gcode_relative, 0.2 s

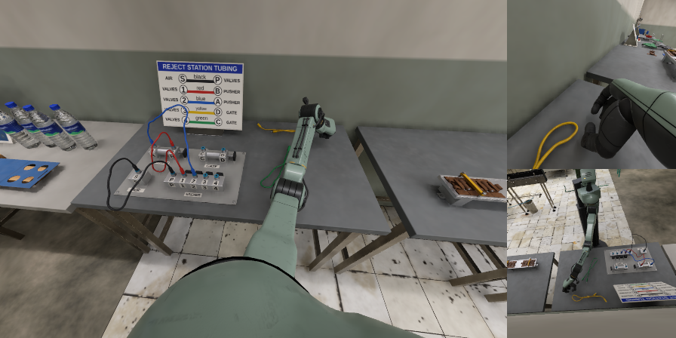R 739 -537 42, 49 -11 -86, -21 -98 0, 11, tips 22 35 129, 24 77 130, 8 53 89, -14 49 80. Base. Head -15 48. Camera 107 -21 577, 65 -17 -74, -26 -97 0

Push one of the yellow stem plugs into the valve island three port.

G91 G1 X21.1 Y-3.9 Z-3.9 A-0.1 B-0.5 C-1.5 S10.5
